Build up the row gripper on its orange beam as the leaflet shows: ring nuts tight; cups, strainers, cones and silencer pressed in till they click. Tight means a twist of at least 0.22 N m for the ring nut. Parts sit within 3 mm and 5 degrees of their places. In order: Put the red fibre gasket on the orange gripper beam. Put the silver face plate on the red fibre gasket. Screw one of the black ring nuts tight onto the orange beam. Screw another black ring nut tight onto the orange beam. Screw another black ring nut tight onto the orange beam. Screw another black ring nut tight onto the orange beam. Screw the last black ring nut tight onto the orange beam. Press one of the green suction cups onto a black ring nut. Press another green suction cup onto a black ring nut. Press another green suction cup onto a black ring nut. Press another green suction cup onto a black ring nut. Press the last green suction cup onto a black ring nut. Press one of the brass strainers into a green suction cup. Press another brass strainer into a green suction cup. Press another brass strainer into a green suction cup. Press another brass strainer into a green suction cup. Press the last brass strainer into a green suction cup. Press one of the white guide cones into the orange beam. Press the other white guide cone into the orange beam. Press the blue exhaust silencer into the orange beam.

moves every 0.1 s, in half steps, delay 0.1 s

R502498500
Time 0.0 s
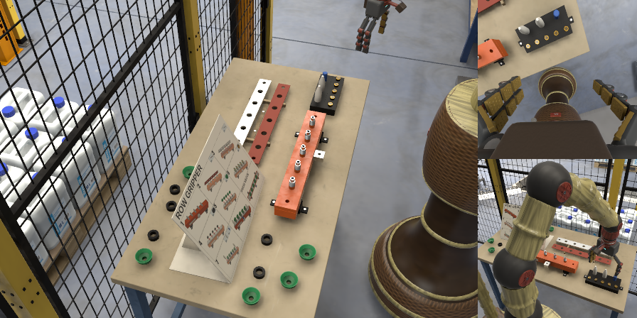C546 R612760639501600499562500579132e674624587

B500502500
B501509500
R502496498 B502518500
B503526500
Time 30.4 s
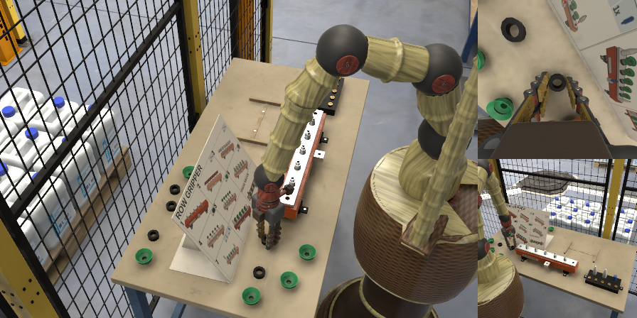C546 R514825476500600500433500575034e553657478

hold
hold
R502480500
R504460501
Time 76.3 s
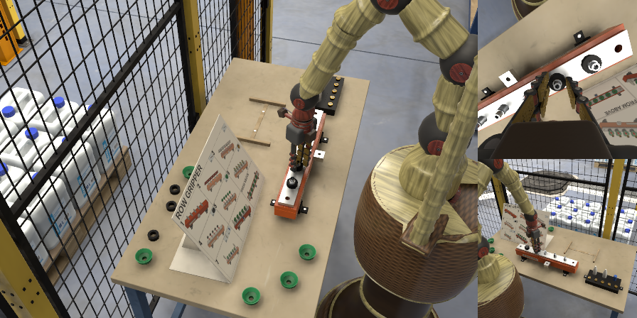C546 R541801531500600500429500429033e583638508

R504498501500554502500
R502498500500584502500
R504498501498602502500
R504498501498610502500
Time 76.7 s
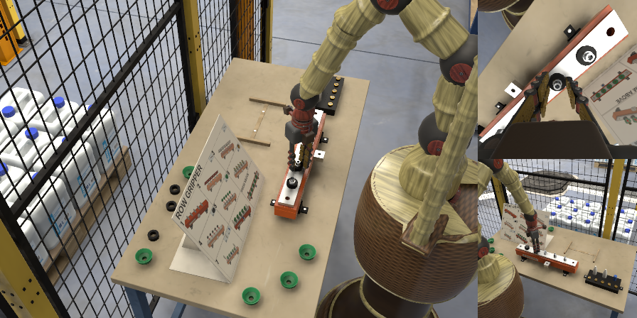C546 R541801531500600501409501459033e583638508

R504498501500612502500
R504498501500612502500
R504498501500610502500
R504498501500610502500
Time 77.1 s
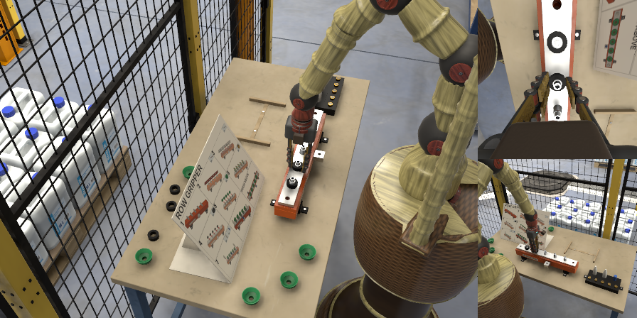C546 R541801531500600500407500537033e583638508

R504498501500612502500
R504498501500612502500
R504498499500612502500
R504498499500612500500
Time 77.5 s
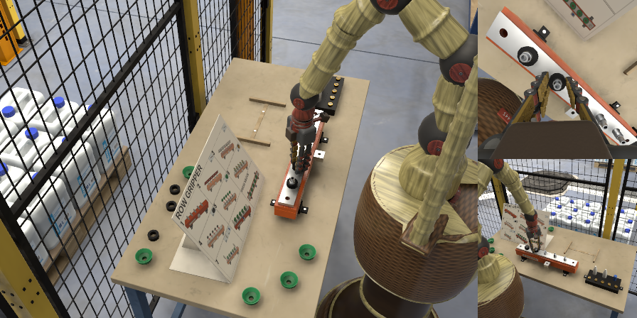C546 R541801531500600500453500588033e583638508

R504498499498612500500
R504498499498612502500
R504498499500612502500
R504498499498610502500
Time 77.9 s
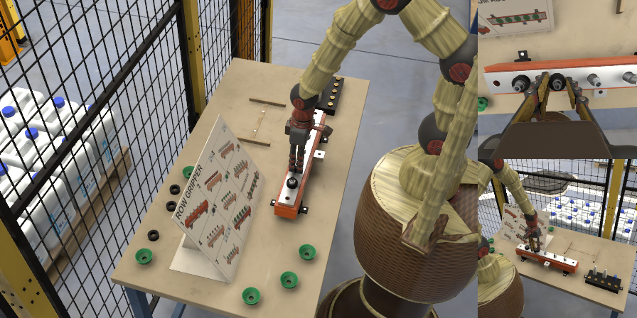C546 R541801531500600500542500591033e583638508

R504498499498610502500
R504498499498612502500
R504498499498612502500
R504498499500612502500
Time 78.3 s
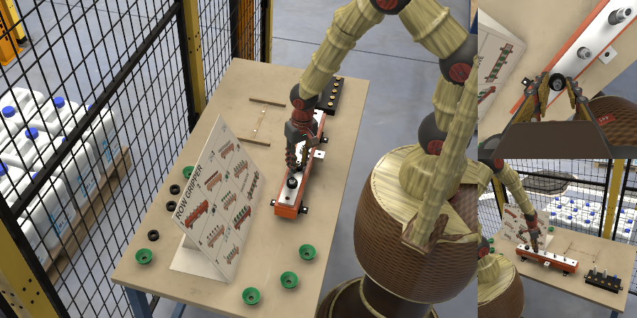C546 R541802532501600500595499533033e583638508

R504498499500612502500
R504498499500612502500
R504498499500612502500
R502498498500612502500
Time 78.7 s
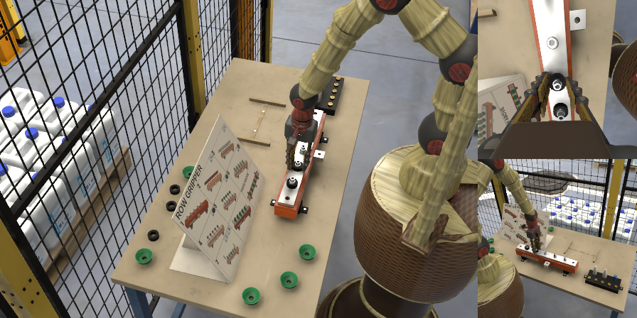C546 R541802532501600500589499454033e582638508

R502498498500612502500
R502498498500612502500
R502498498500608502500
R502498498500592502500
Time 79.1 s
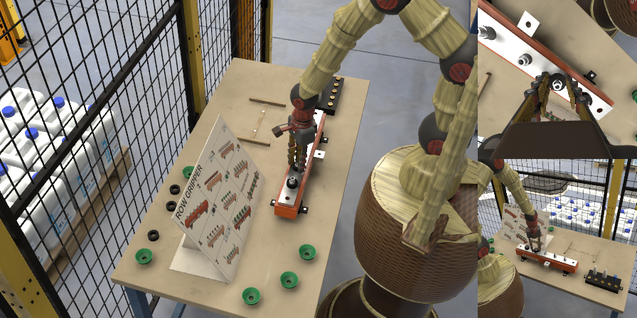C546 R541802531500600500527500404033e583638508

R502498498500572502500
R502498500500542500500
R502498500500516500500
hold
